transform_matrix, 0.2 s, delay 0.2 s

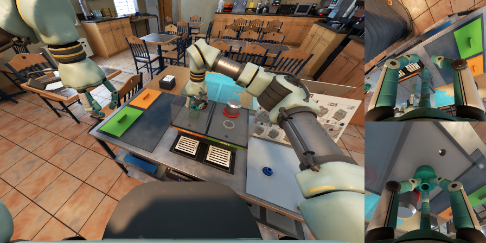R 565 -59 237, 1 0 -100, 28 96 0, 18, tips 0 -18 146, 14 9 146, -14 9 146. L 408 254 364, 1 0 -100, 37 93 0, 30, tips 0 23 147, 20 -11 147, -20 -12 147. Base. Camera 107 1 616, 69 0 -72, 0 -100 0
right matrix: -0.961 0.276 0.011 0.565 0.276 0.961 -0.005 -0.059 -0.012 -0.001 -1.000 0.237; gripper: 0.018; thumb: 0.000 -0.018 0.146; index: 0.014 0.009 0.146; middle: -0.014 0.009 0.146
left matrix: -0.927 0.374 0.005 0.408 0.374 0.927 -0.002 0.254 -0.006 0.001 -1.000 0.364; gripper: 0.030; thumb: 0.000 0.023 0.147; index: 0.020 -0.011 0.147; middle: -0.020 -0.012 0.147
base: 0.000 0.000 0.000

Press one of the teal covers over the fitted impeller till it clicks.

right matrix: -0.961 0.276 0.011 0.564 0.276 0.961 -0.006 -0.060 -0.013 -0.002 -1.000 0.224; gripper: 0.003; thumb: 0.001 -0.009 0.142; index: 0.003 0.005 0.141; middle: -0.001 0.001 0.139
left matrix: -0.927 0.374 0.005 0.408 0.374 0.928 -0.001 0.254 -0.005 0.001 -1.000 0.365; index: 0.020 -0.012 0.147; middle: -0.020 -0.011 0.147
